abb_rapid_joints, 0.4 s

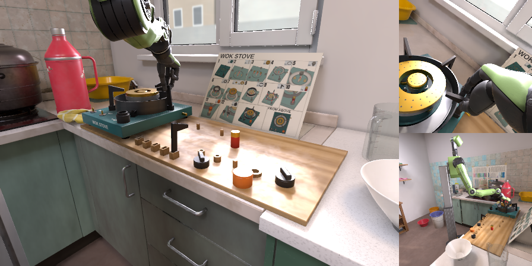R joints 15 12 77 -54 28, 583 -272 953, 8 9 -99, 90 -43 4, 6, tips 15 36 124, 24 56 126, 7 57 125, -10 43 56. Torso joints 931. Base. Camera -310 -363 1097, 94 -3 -35, -4 -100 -2
MoveAbsJ [14.6,11.8,77.2,-53.9,28.4], vmax, fine, tool0;
g_MoveTo 5.5;
Set_thumb [14.8,35.7,124.4];
Set_index [23.9,55.8,125.7];
Set_middle [6.6,56.6,125.1];
Set_ring [-10.3,43.2,55.8];
Set_torso [931.0];
Set_base [0.0,0.0,0.0];

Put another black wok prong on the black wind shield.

MoveAbsJ [13.8,12.2,82.1,-57.7,28.4], vmax, fine, tool0;
g_MoveTo 13.7;
Set_thumb [14.8,30.4,124.4];
Set_index [23.8,63.3,125.7];
Set_middle [6.4,62.1,125.1];
Set_ring [-10.3,42.2,57.8];
